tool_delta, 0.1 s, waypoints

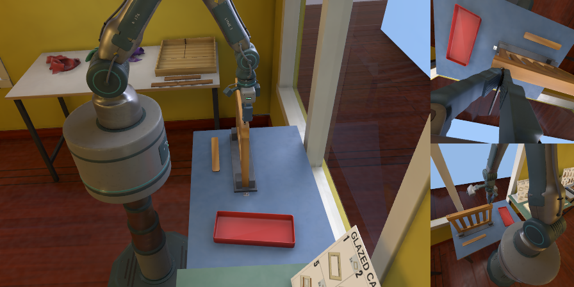R 75 755 1056, 1 100 1, -4 -1 100, 4. Camera 1119, -4 64 77, 100 6 0

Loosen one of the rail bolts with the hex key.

R501499504500500500496
